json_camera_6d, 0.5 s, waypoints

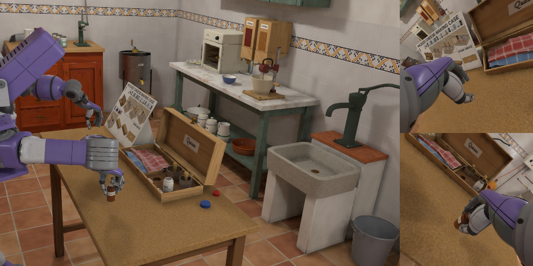R -344 223 1584, -8 93 36, 77 -17 62, 24, tips 15 26 124, 23 65 125, 6 65 126, -10 42 56. L -511 -36 1974, -7 93 36, -59 25 -77, 36, tips 15 -21 124, 21 -72 126, 4 -72 126, -12 -73 121. Base. Camera 877, 8 -93 -35
{"right": {"position": [-0.344, 0.223, 1.584], "rotation": [-0.635, -0.321, 0.703, 0.769, -0.171, 0.616], "gripper": 0.024, "thumb": [0.015, 0.026, 0.124], "index": [0.023, 0.065, 0.125], "middle": [0.006, 0.065, 0.126], "ring": [-0.010, 0.042, 0.056]}, "left": {"position": [-0.511, -0.036, 1.974], "rotation": [0.804, 0.267, -0.532, -0.591, 0.247, -0.768], "gripper": 0.036, "thumb": [0.015, -0.021, 0.124], "index": [0.021, -0.072, 0.126], "middle": [0.004, -0.072, 0.126], "ring": [-0.012, -0.073, 0.121]}, "base": [0.000, 0.000, 0.000]}

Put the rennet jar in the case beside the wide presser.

{"right": {"position": [-0.336, 0.181, 1.605], "rotation": [-0.710, -0.300, 0.637, 0.699, -0.201, 0.686], "gripper": 0.008, "thumb": [0.016, 0.055, 0.114], "index": [0.022, 0.052, 0.121], "middle": [0.005, 0.050, 0.119], "ring": [-0.010, 0.043, 0.056]}, "left": {"position": [-0.511, -0.036, 1.975], "rotation": [0.804, 0.267, -0.532, -0.591, 0.247, -0.768], "gripper": 0.036, "thumb": [0.015, -0.021, 0.124], "index": [0.021, -0.072, 0.126], "middle": [0.004, -0.073, 0.126], "ring": [-0.013, -0.072, 0.122]}, "base": [0.000, 0.000, 0.000]}
